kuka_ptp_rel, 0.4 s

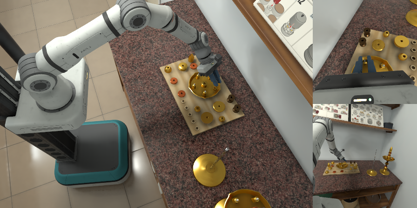R joints -16 63 76 -64 42 -64, 773 69 80, 42 -51 -75, -76 -65 1, 14. Torso joints 605. Base. Camera 456 -515 1060, 2 45 -89, 100 -8 -2

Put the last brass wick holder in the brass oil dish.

PTP_REL {A1 -0.09, A2 1.72, A3 -1.08, A4 -0.61, A5 -0.21, A6 0.91}
GRIP(6.6)
